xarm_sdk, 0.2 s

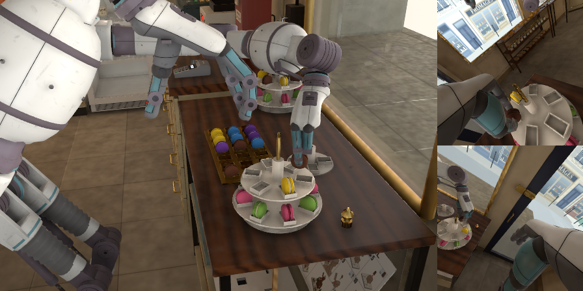R 504 -548 1301, -1 0 -100, 100 1 -1, 119, tips 21 -14 152, 30 130 154, 6 130 155. L 735 -242 1031, -1 0 -100, 25 97 0, 8, tips 22 -38 153, 24 -78 155, 9 -55 81. Base. Camera 532 -1166 1563, 0 88 -47, 100 -2 -4
right.set_servo_cartesian([503.7, -548.2, 1301.4, -179.4, 0.0, 90.5])
right.set_gripper_position(850)
right.move_thumb(21.3, -13.6, 151.9)
right.move_index(29.9, 129.6, 153.6)
right.move_middle(5.8, 130.3, 154.5)
left.set_servo_cartesian([735.4, -241.5, 1030.7, 180.0, -0.7, 165.2])
left.set_gripper_position(57)
left.move_thumb(21.6, -38.0, 153.4)
left.move_index(23.7, -77.9, 155.2)
left.move_middle(8.9, -54.9, 81.4)
base.move(0.0, 0.0, 0.0)

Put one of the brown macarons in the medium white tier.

right.set_servo_cartesian([503.4, -547.5, 1302.4, -179.6, -0.1, 90.5])
right.move_thumb(21.2, -13.5, 151.9)
right.move_index(30.0, 129.5, 153.6)
right.move_middle(5.7, 130.2, 154.5)
left.set_servo_cartesian([742.8, -264.5, 1023.7, 180.1, 0.0, 160.7])
left.set_gripper_position(0)
left.move_thumb(22.5, -44.2, 152.1)
left.move_index(24.5, -71.8, 153.8)
left.move_middle(8.9, -55.0, 81.4)
